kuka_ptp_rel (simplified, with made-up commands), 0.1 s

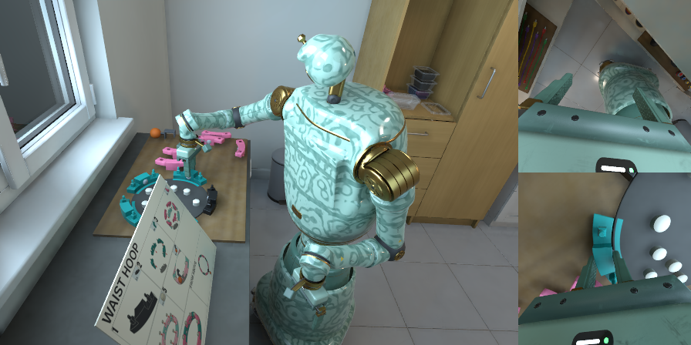R joints 25 58 -13 118 113 -134 -55, 410 -375 826, 0 1 -100, 69 73 0, 30. L joints -16 -1 -1 136 51 -138 52, 254 237 692, 0 0 -100, 0 -100 0, 110. Torso joints 252. Base. Camera 696 665 1533, -42 -73 -54, -89 45 8

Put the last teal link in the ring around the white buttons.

R: PTP_REL {A1 -0.04, A2 0.03, A3 0.03, A4 0.08, A5 0.01, A6 0.01, A7 0.04}
R: GRIP(40.8)
L: PTP_REL {A1 -0.05, A2 0.03, A3 0.01, A4 0.04, A5 0.00, A6 0.05, A7 -0.02}
